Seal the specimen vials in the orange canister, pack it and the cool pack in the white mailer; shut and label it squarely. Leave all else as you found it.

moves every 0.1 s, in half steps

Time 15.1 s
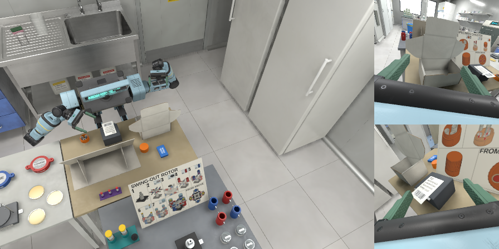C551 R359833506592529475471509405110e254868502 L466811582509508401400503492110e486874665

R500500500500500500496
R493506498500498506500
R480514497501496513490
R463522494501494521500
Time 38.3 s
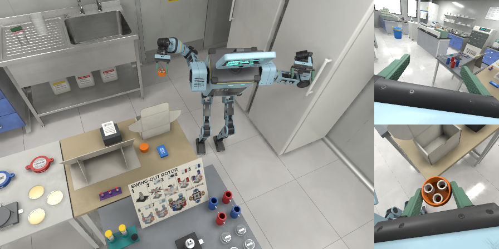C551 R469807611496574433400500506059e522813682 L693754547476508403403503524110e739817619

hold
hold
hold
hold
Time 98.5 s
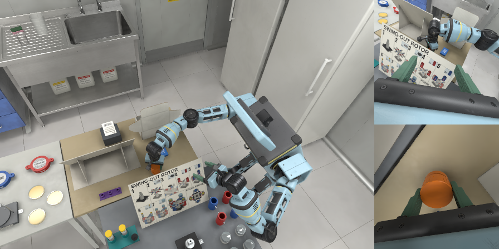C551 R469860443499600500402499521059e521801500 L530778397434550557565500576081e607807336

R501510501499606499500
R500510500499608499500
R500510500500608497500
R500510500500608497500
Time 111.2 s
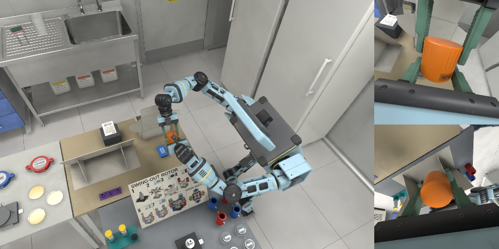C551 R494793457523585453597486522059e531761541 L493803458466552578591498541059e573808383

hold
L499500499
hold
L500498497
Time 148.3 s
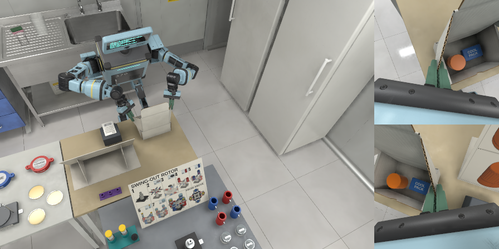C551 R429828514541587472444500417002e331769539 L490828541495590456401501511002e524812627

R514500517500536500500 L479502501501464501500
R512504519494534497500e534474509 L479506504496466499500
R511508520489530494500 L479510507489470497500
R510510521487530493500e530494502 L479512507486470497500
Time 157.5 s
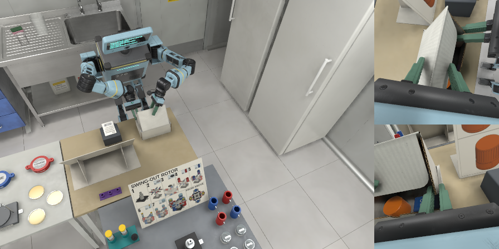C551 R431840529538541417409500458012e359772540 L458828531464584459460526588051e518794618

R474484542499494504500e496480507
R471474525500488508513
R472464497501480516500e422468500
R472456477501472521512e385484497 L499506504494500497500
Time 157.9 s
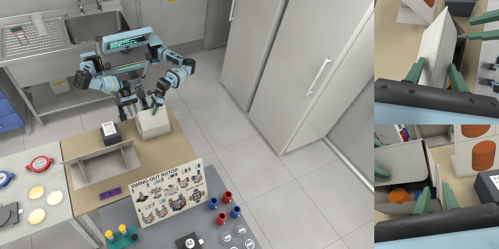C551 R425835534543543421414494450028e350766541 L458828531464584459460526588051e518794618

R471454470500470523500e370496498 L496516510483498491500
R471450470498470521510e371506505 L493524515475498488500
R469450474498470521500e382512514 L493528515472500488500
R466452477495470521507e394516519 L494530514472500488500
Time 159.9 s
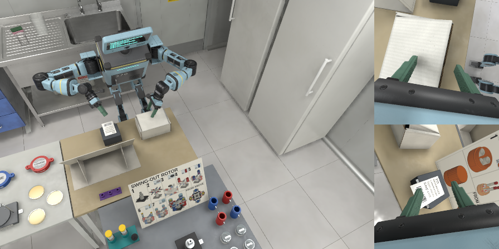C551 R381830523560564452519430431061e272797567 L452843542460585467458515590080e521800621

R470572504491484514500 L500524503
R482548501493490510500 L499518501
R492522500 L500516500
R497504500 L500512500
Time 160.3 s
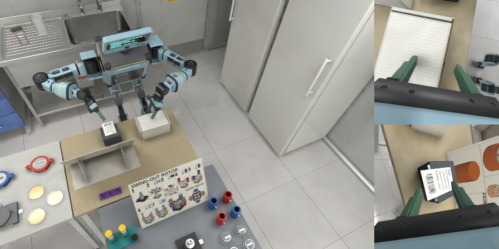C551 R376841524559566454530429436061e270800571 L452847542460586467458515590080e521801621

hold
hold
L500504500503500500500
hold
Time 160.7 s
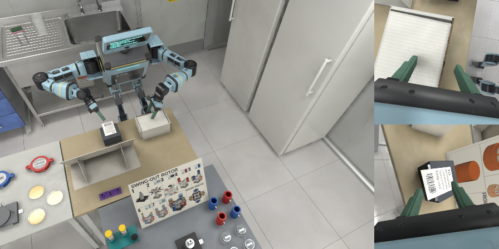C551 R376841524559566454529429436061e270800571 L452847542460586468459515590080e521801621

hold
R510512493501500501504 L500478500
R517524486 L506452494501500501500
R520530483 L530438474500498506500
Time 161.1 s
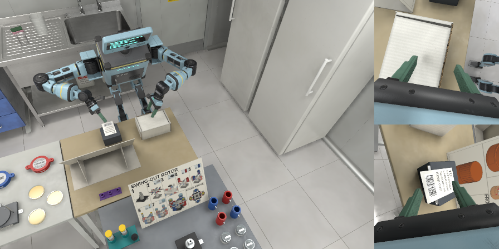C551 R378844522559567454530429436065e271800568 L453841541459585468458514590080e521799621

R520526483 L557442453500496511500
R514516492 L576452440501494516500
R506506497500500500460 L580464436503492517500
R500500500500500500460 L582468432500492517500
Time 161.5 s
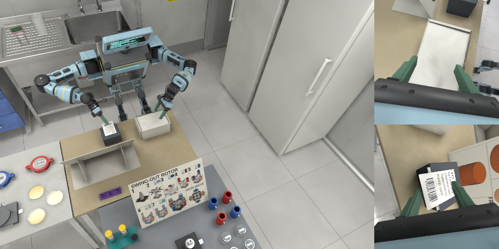C551 R381847520559567454530430436056e274799564 L469831529451581467453508588080e520799620

R499498499499500499460 L579468432498494516500
R500498497499500499460 L577472436500494514500
R500500492500500500465 L573474438500492514500
R500502497500500500500 L563478444501492513500
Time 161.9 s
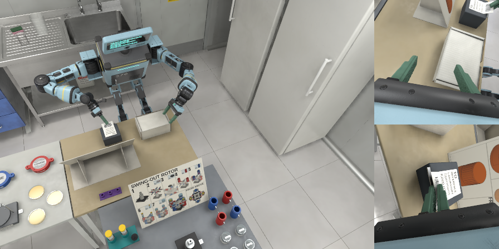C551 R381846520559566454530429436002e274799565 L486825516444575464448502585080e513798612

L552480456500494508500
L534486469500496506500
L516494485500498503500
hold
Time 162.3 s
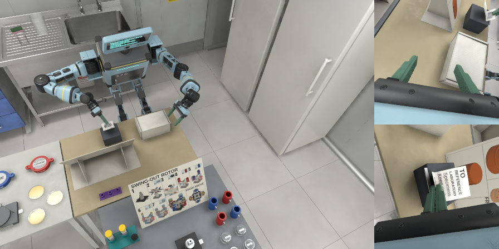C551 R381846519560565453529428438000e274799565 L492823511442572463446499584080e504795604

hold
hold
R497484506 L500500500
R498454507e499484501
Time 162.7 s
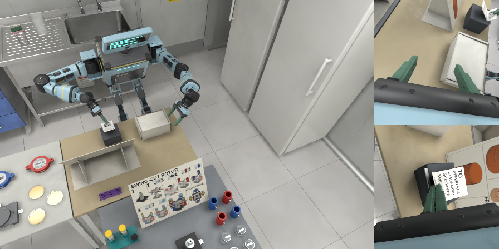C551 R381843520559566453529429437000e274799565 L492823511442573463446500584080e504795604

R504418504e500474500 Le501496501
R514402503
R545418506
R576440510
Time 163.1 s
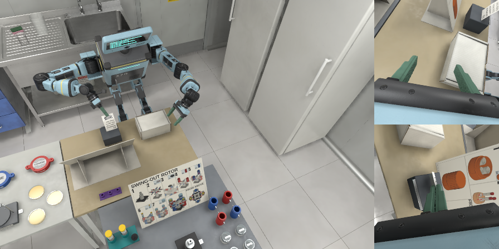C551 R387826521559566454530429436000e277793562 L492822511442573463446500584080e504795605

R599468513e586448425
R609482515e599446427
R611490515e610452433
R610492516e611460442
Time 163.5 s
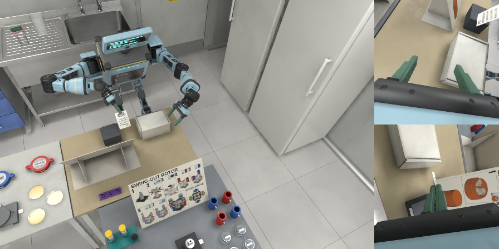C551 R410822524559567454530429436000e297782547 L492823511442573463446500584080e504795605

R610492516
R610492516
R609492515e618478472
R609492515500502500500e616476482
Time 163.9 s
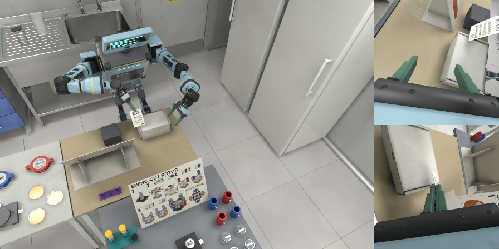C551 R434820528558567454530429436000e323776538 L492823511442573463446500584080e504795605

R609490515e613480491
R606490515e608492496
R587492513e589494503
R565496510e564496505
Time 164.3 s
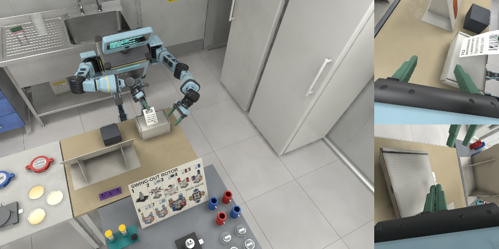C551 R454819531558567453529430435000e346773537 L492823511442573463446500584080e504795605

R535498505
hold
hold
hold
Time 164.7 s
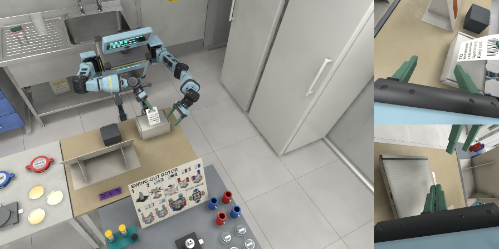C551 R457818531558567453529429436000e351773538 L492823511442573463446500584080e504795605

R500510503
R500522506499502501500
R500528506499504501500
R500524506499504501500 L499500501500500500484
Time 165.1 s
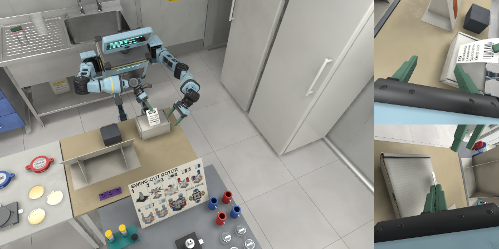C551 R457823532557567452528429436000e352775538 L492823511442573463446500584080e504795605

R497520506 L486504514500502500500
R496518507 L473508529500504500468
R494520514 L464510540501506501500
R491524520 L458512543500508503475
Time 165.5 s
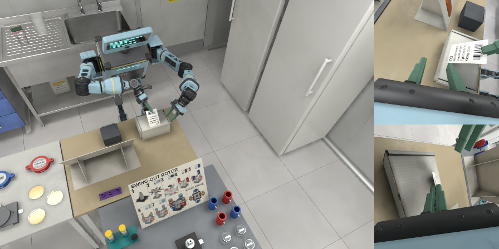C551 R456827535556567451528429436000e353777537 L485824517441572465449499586037e512798611

R491528520 L455512543500508503500
R493530518e504506499 L455514543500508503477
R494532517500500503500 L457516542500510503500
R494532514 L456520537500514503489
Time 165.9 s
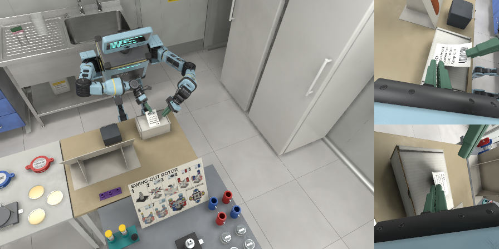C551 R454834538556567451529429436000e354778537 L476828526437571469455499589000e518802618

R496532510 L453528515497520503500
R496530507 L452534491494526503500
R497528503 L445542472496526504500
R499524501 L444546465499522504500
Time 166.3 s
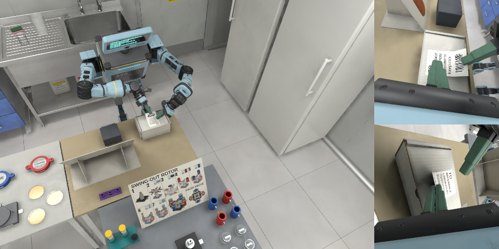C551 R454840540556567451529429436000e355782536 L465836523431569479471501596000e513807612

R500514500 L459550475500514503500
L483546488
R501500501 L499536499
L500524500500500500500
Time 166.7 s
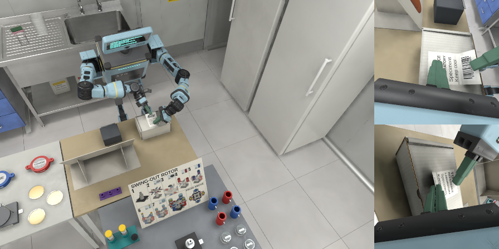C551 R454841540555567451529429436000e355784536 L461844521429568482476500597000e507811608

L500518500
L500516500
L503516500
hold
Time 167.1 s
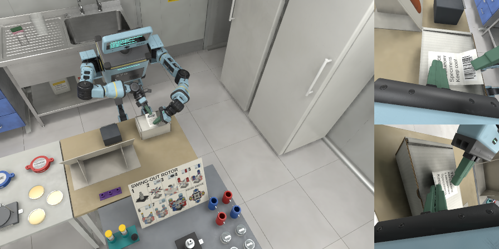C551 R454841540556567451529429436000e355784536 L461845521429568482476501597000e507812607

hold
hold
R500498500500500500513 L500514500
R499494501 L500510500
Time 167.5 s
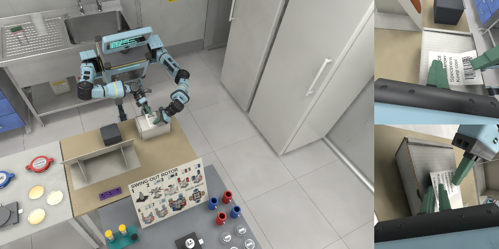C551 R454841540556567451529429436013e355784536 L461845521428567482476501597000e507812607

R493492515
R485490531
R479488542e501484504 L501510501
R474484539503500500508
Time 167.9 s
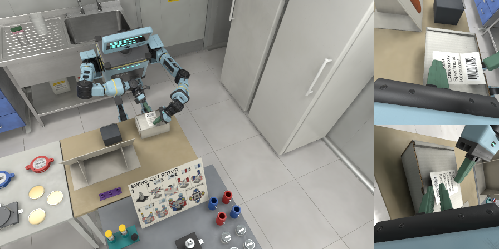C551 R450839547556567451529429436020e355782536 L461845521429568482476501597000e507812607

R462474515509498497500
R445460486514498492508 L501508499
R433452471519498490500e381486498 L500500500
R428446469520498489508e378486509 L497492506
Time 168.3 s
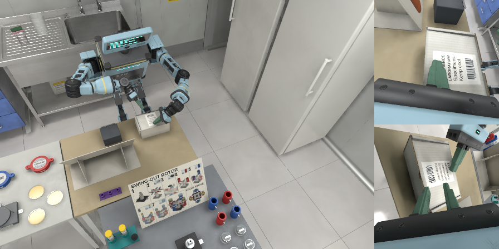C551 R438830544560569459526435428036e338779535 L461844521429568482476500597000e507812607

R428442469520496489500e372492518 L488486537
R428446469520496489509e378498526 L481488563
R430446471521498490500 L485508551e538504536
R433446471521498490504 L494524520
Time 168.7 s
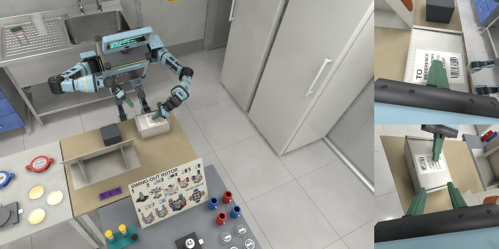C551 R423818538566569471523445420050e312778540 L458844530429568482476500597000e514812614

R442454472516498490500 L499520501
R456468481511498492500
R479484490 L501498501
R494494494503500500500 L500490506
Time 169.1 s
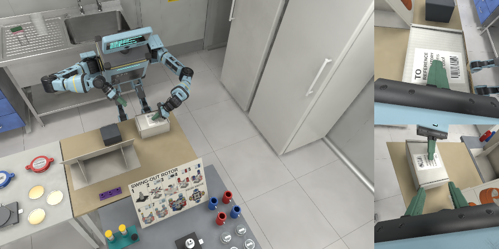C551 R415812534570567477521450416050e300781546 L458845530429568482476500597000e514813615

L487484532
L476490556
L482508545
L494524517
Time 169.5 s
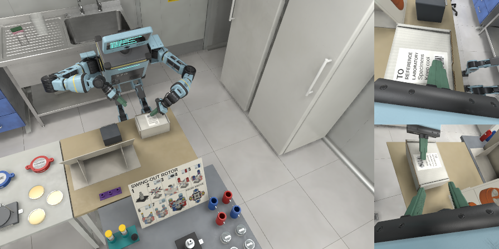C551 R415811534570568477521450416050e300781546 L454844539429568482475501597000e519813620

L500522500
R500502500
L500508500
hold
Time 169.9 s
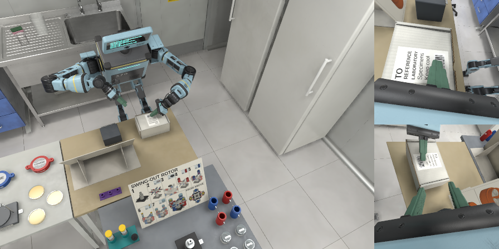C551 R415812534570568477521450416050e300781546 L454845538429568482476501597000e519814621

L500508500
hold
L500504500501500499510
L501482501
L504454501501500499531
L520432503
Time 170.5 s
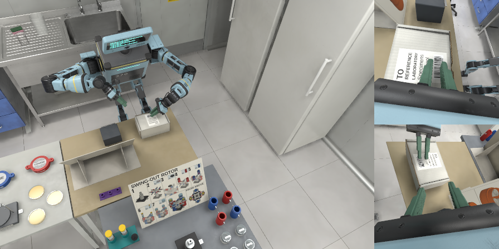C551 R415812534570568477521450416050e300781546 L454841539429568482475500597024e519812620

L538428511500500500529
L552436514
L559448515500500500525
L556458512
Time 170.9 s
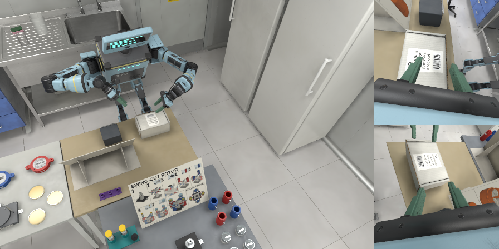C551 R415812534570568477521450416050e300781546 L464827541429568482475500597067e523806624

L546464511e512476516
L527480508500502500500
hold
hold
